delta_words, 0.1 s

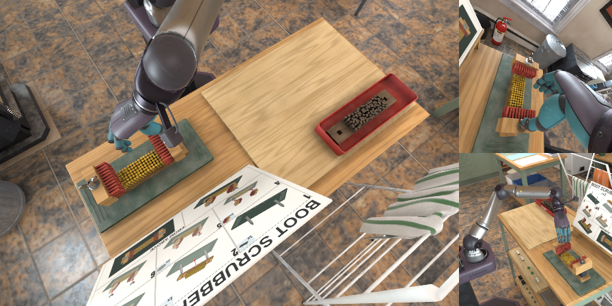R -191 477 186, 0 100 1, -96 0 -28, 69, tips 15 5 124, 21 88 125, 4 89 125, -12 89 122, -28 91 108. Base. Camera 660, 1 95 32, 100 -1 0

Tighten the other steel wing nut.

R left 23 down 1 near 16 ccw 18 close 1t500500500i500500500m500500500r500500500l500499500 B500500500
